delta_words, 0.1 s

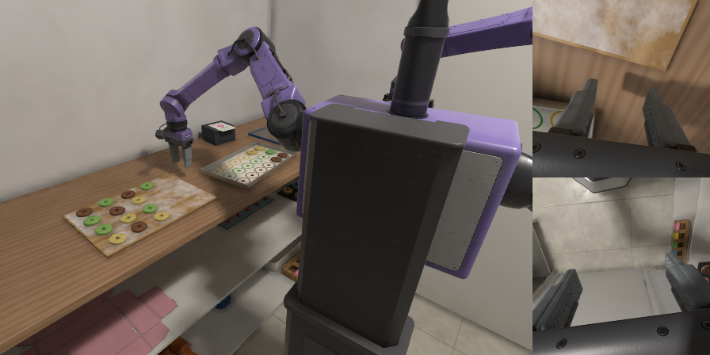R 384 268 831, 0 100 0, -82 0 57, 94. L -299 470 1023, 0 100 1, -83 0 56, 53. Base. Camera 534, 1 46 89, 100 -2 0

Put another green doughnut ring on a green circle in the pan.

R right 0 L left 58 down 4 near 55 tipaway 0 B500500500
